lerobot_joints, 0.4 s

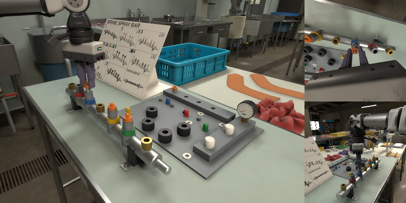R joints -90 92 84 127 84 94 128, 581 170 128, -1 0 -100, -26 97 0, 20. Torso joints 680. Base. Camera 262 -335 351, 70 56 -45, 63 -78 1
{"j1.pos": -89.9, "j2.pos": 92.3, "j3.pos": 84.4, "j4.pos": 126.8, "j5.pos": 84.4, "j6.pos": 93.6, "j7.pos": 127.8, "grip.pos": 18, "t1.pos": 680.1, "forward.pos": 0.0, "left.pos": 0.0, "turn_left.pos": 0.0}

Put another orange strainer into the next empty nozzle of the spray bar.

{"j1.pos": -90.0, "j2.pos": 91.3, "j3.pos": 86.4, "j4.pos": 127.1, "j5.pos": 86.5, "j6.pos": 92.5, "j7.pos": 127.8, "grip.pos": 13, "t1.pos": 680.1, "forward.pos": 0.0, "left.pos": 0.0, "turn_left.pos": 0.0}
